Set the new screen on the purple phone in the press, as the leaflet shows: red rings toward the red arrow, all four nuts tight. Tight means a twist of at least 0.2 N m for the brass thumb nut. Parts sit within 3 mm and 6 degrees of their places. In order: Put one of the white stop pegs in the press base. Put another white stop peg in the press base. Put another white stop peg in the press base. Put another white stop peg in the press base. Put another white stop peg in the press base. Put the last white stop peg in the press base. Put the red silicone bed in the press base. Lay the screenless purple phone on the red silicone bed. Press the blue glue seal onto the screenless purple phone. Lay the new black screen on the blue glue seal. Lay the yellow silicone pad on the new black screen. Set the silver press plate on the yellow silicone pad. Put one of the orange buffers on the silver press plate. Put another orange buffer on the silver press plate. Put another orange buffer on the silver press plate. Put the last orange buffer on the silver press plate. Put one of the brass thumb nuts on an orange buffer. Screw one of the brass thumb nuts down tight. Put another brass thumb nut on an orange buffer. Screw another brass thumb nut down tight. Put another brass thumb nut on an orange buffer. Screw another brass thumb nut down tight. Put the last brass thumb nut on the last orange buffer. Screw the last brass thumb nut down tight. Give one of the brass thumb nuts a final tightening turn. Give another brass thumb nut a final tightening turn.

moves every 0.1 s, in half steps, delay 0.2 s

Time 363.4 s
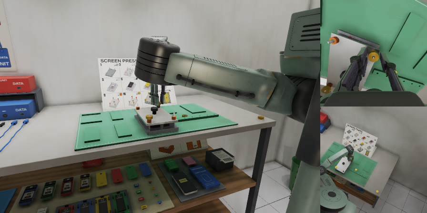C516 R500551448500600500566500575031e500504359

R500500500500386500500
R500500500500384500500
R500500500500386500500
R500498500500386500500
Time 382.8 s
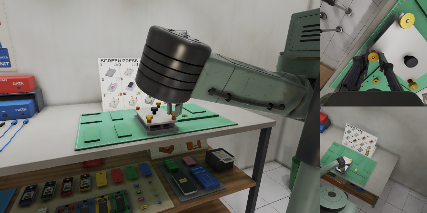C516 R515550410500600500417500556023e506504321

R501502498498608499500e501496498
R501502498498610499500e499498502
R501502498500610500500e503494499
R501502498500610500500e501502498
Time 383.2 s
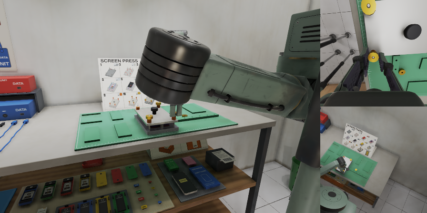C516 R515551410500600500481500598023e506504321

R501502498499608502500e498508499
R499502497499610502500e501500498
R499500497498608499500
R498502499498602499500e491524505
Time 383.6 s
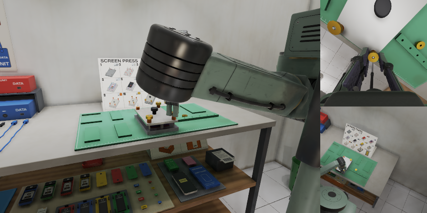C516 R515551410500600500556500583023e506504321

R498500499499584502500
R500502500500558500515
R500502500500528500508
hold
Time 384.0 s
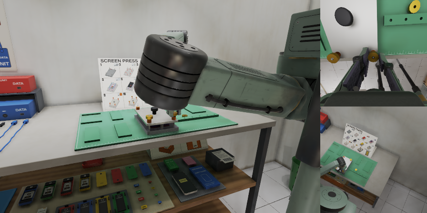C516 R515551409500600500597500526023e505508321

hold
R500498500499492502500
R498500499500456500500
R500500500500416500500
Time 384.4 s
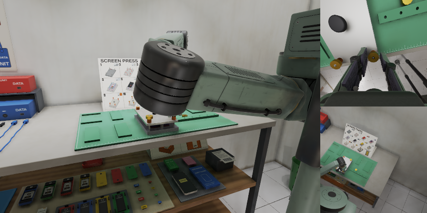C516 R515551409500600500599500514031e505510322

R500500500500396500500
R500500500500390500500e516450492
R500500500500388500500
R501498498500388500500
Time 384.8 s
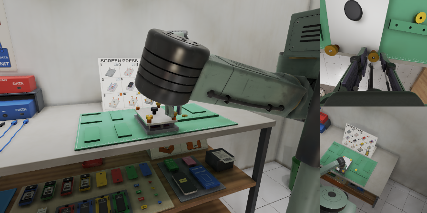C516 R515551409500600500581500559031e506504321

R500500500500390500500
R500500500500392500500e508484497
R500500500502390501500e507488499
R500500500502390501500e501502498
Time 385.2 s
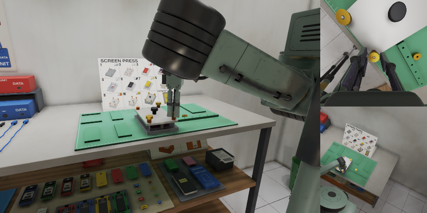C516 R515551409500600499514501599031e510494320

R500498500500392500500e501498498
R500500500500390500500e496510500
R500500500500390500500
R500500500500390500500e498506499
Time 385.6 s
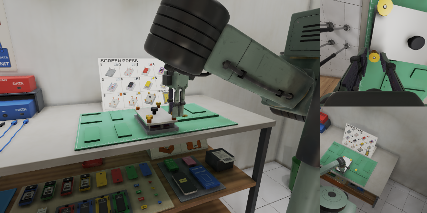C516 R515551409500600500439500580031e510493319

R500500500500392500500e501500498
R499500502500390500500e496508498
R500500500500388500500e503494499
R500500500500390500500e498506499
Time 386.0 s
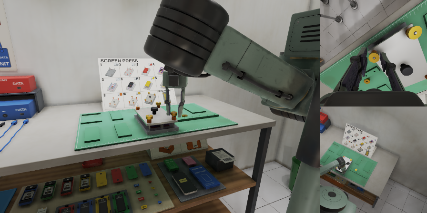C516 R515551409500600500401500513031e510494319

R500500500500392500500e503496499
R500500500500392500500e498504499
R500500500500390500500e503494499
R500500500500390500500e498504499
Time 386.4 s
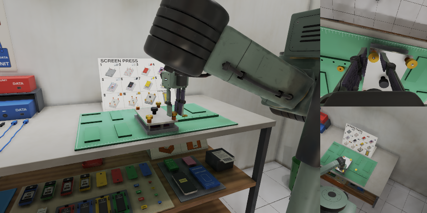C516 R515551409501600500422501438031e511494319

R500500500500390500500e503496499
R500500500500390500500e498506499
R500500500500390500500e503494503
R500500500500390500500e497506501
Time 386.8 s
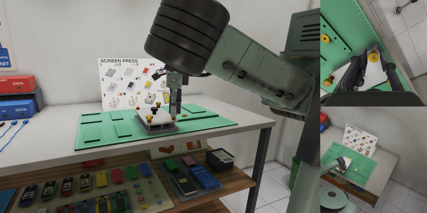C516 R515551409500600501490501401031e511493319

R500500500500390500500e503494499
R500500500500396500500
R501500498498416499500
R501500498500444500500e504490500
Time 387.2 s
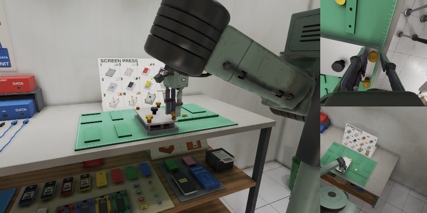C516 R515551409500600501564501423031e511493319

R500500500500470500500
hold
hold
R500500500500502500481
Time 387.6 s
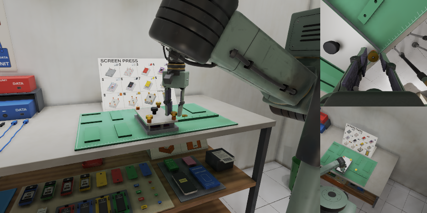C516 R515551409500600500591500458031e512490319

hold
R500500500500500500500
R500500500
hold
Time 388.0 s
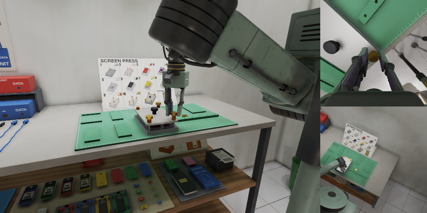C516 R515551409500600500591500458024e512489319

hold
hold
hold
R500500500500544500500
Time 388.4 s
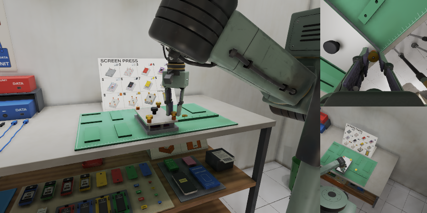C516 R515551409500600500591500459023e512489319

R500500500500588500500e480546501
R500500500500608500500
R500500500500608500500
R500500500500608500500
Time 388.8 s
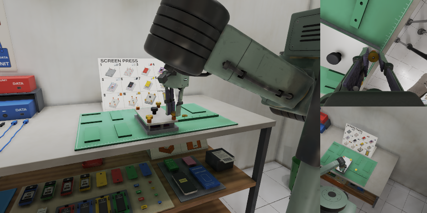C516 R515551409500600500567500426023e510494319

R500500500500610500500
R500500500501608498500e491526505
R502500501500608500500e497510503
R502500501500610500500e501498498
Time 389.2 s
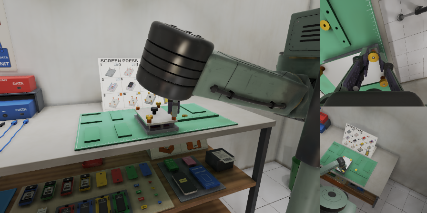C516 R515551409500600500495500400023e507503320

R502500501500610500500e500498500
R502500501500608500500e497506501
R502500501498610499500e499496502
R502500501498608499500
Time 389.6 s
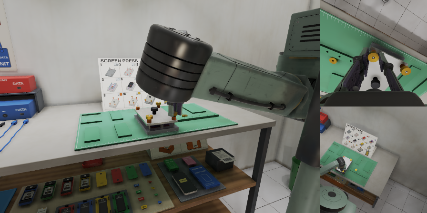C516 R515551409500600500426500433023e507504320

R503500499500608500500e503496499
R503500499501610498500e502500496
R503500499500612500500e505486498
R503500499498610499500e499498502
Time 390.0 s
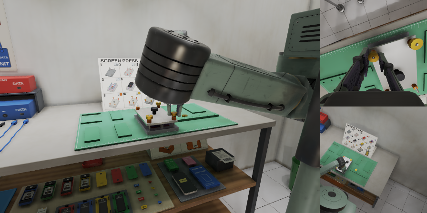C516 R515551409500600500400500506023e506505321

R503500499498608499500e499496502
R503500499498610499500e499500497
R503500499498612499500e497504501
R501500498498610499500e500498500
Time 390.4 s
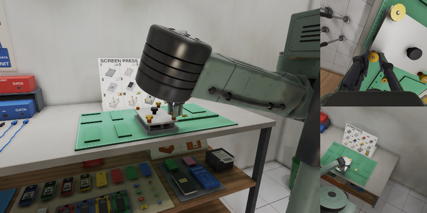C516 R515551410500600500434500575023e506504321

R501500498498610499500
R501500498498610499500e501494496
R501500498498610499500e500498500
R501500498500610500500e503494499
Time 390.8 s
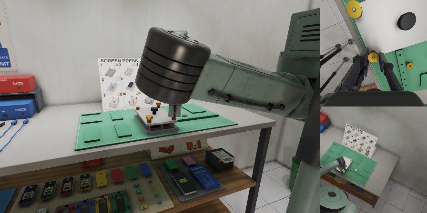C516 R515551410500600500507500600023e506505321

R501500498500608500500e500502500
R501500498500610500500
R501500498500606500500e491532507
R501500498500584500500
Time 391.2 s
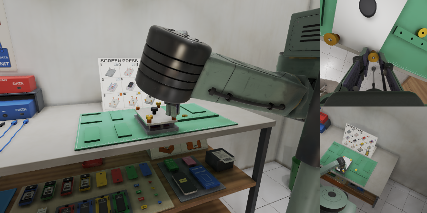C516 R515551410500600500576500565023e506504321

R501500498500556500515
R500500500500528500508
hold
hold
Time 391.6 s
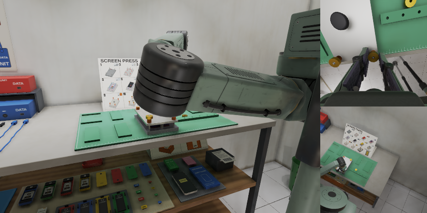C516 R515551409500600500598500517026e505510322

R500500500500492500500
R500500500500456500500
R500500500500416500500
R500500500500396500500e515454491
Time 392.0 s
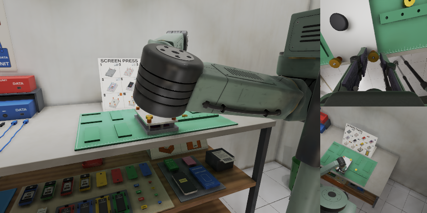C516 R515551409500600500598500521031e504510322

R501500498500392500500
R498500499500392500500
R500500500500390500500
R500500500500390500500
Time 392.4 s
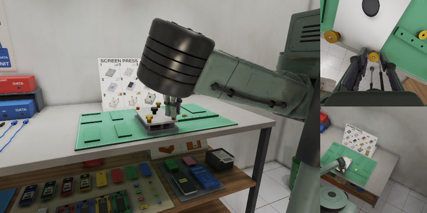C516 R515551409500600500557500582031e507502320

R500500500500390500500
R500500500500392500500e507484499
R500498500500390500500e503494499
R500500500500392500500e497506497
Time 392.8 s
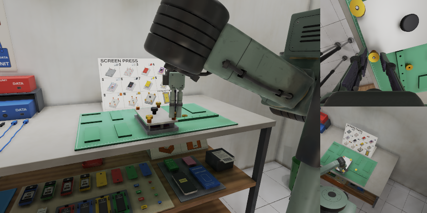C516 R515551409500600499481501598031e510493320

R500500500500390500500e501498498
R500500500500392500500e499504497
R500500500500390500500e503498499
R500500500500392500500e499504497
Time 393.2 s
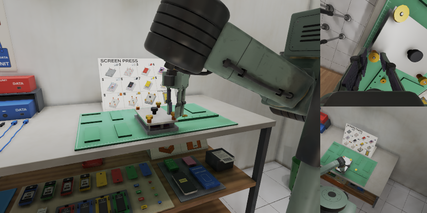C516 R515551409500600500417501556031e511493319

R500500500500390500500e501498498
R500500500500390500500e500500500
R500500500499392502500e503496499
R500500500500390500500e499506497
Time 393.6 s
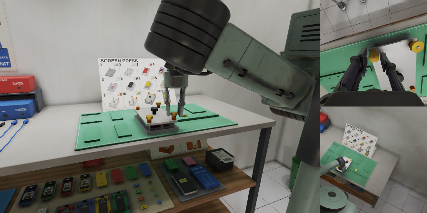C516 R515551409501600500402501480031e511493319

R500500500500388500500e501498498
R500500500500392500500e498502499
R500500500500392500500e497508501
R500500500500388500500e498506499
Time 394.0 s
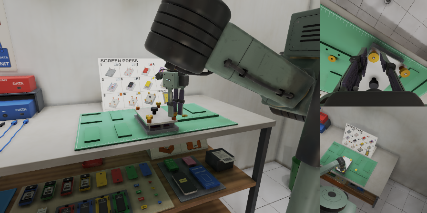C516 R515551409500600500445501416031e511493319

R500500500500388500500e499502502
R500500500500388500500e502496501
R500500500500390500500e504490500
R500500500500392500500e502496501
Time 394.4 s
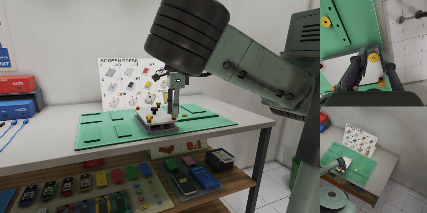C516 R515551409500600501522501403031e510494319

R500500500500394500500
R500500500500416500500e509478499
R500498500500444500500
R500500500500472500500
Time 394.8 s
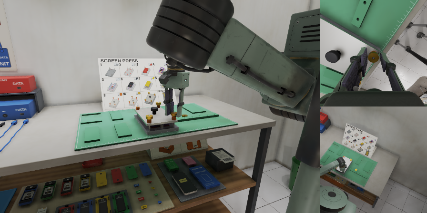C516 R515551409499600500583501444031e511492319

R500500500500490500500
R500500500
R500500500500500500481
hold
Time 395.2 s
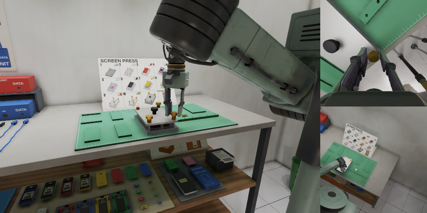C516 R515551409499600500592501461031e513489319

hold
hold
hold
hold
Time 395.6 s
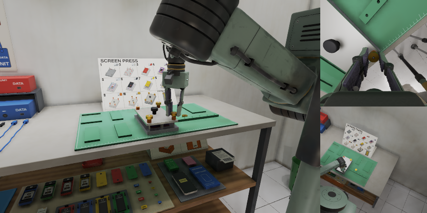C516 R515551409499600500592501461024e513489319

hold
hold
R500500500500544500500
R500500500500590500500
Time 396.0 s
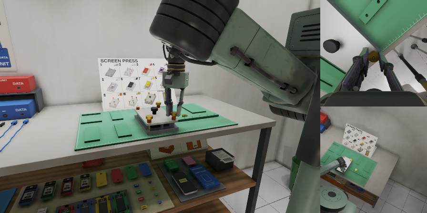C516 R515551409499600500592501461023e513489319

R500500500500610500500
R500500500500610500500e479554504
R500500500500610500500
R500500500500612500500
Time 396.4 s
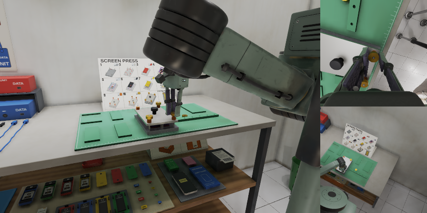C516 R515551409500600501554501416023e510495319

R500500500500610500500
R501500498498608499500e497508503
R501500498498610499500
R501500498500610500500e502494501
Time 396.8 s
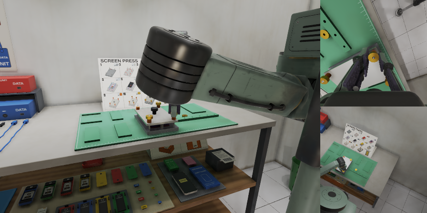C516 R515551409500600501477501403023e506505320

R501500498500608500500
R501500498500610500500e502494501
R501500498500612500500e501498503
R501500498500608500500e504490501
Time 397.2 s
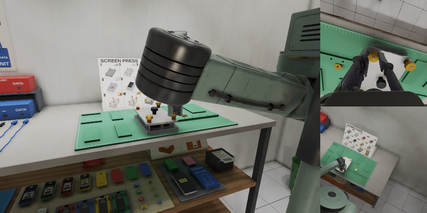C516 R515551409500600501415501448023e506505320

R501500498500608500500e501496503
R501500498500612500500e499502502
R501500498500610500500e501496503
R501500498500612500500
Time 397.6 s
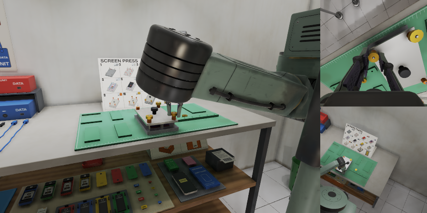C516 R515551409501600500403500523023e506504320

R501500498500612500500e502494501
R501500498500612500500
R501500498500608500500e501496503
R501500498500610500500e500500500
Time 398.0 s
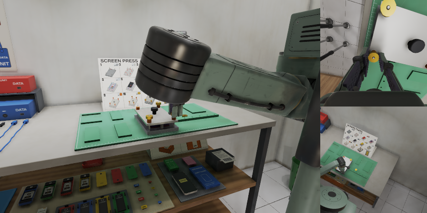C516 R515551409500600500449500586023e506505321

R501500498500610500500e500502500
R500500500500610500500e501498498
R500500500500612500500
R500500500500608500500e501496498
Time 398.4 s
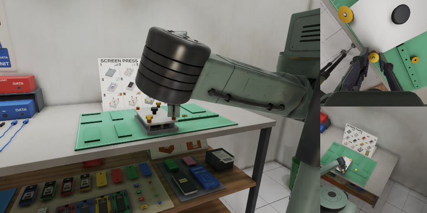C516 R515551409500600500526500597023e506505321

R500500500500608500500e501498498
R501500498500604500500
R500500500500584500500
R500500500500556500515
